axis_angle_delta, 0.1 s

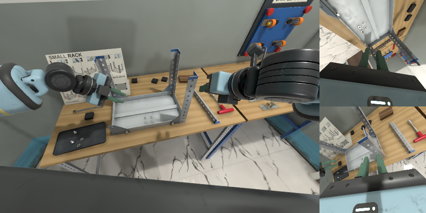R 457 -126 316, 66 28 -70, 13 -96 -27, 22. L 489 199 220, 36 -59 -72, 79 -21 57, 21. Base. Head 5 49. Camera 142 7 575, 66 5 -75, 8 -100 0

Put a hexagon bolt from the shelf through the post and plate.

right position: -0.1 5.3 -3.1; rotation: -0.92 -0.16 0.37 0.8
left position: 1.8 -1.1 -4.7; rotation: -0.81 -0.34 0.47 6.5
base: 0.0 0.0 0.0
head: 0.1 0.0
